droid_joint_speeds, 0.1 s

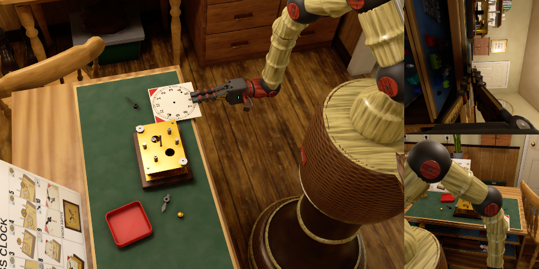R joints 54 49 72 56 -68 -90 93, 540 -264 22, 97 24 1, -1 0 100, 2. Torso joints 385. Base. Camera 556 718 1220, -3 -57 -82, -100 1 3

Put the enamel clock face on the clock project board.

[0.00, 0.07, -0.02, -0.04, 0.00, 0.00, 0.00, 1.00, 0.001, 0.000, 0.000, 0.00]
